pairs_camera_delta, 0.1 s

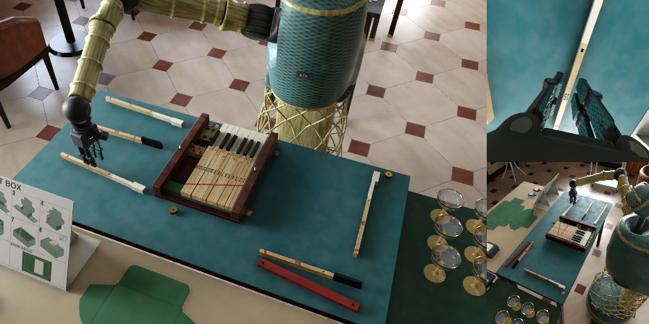R -545 -15 1619, -2 68 73, -45 65 -61, 26. Base. Camera 2050, 2 -68 -73

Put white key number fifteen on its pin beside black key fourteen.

position x=-7 y=+6 z=+7 rotation rx=+0.5 ry=+0.0 rz=+0.0 | base forward=+0 left=+0 turn_left=+0.0
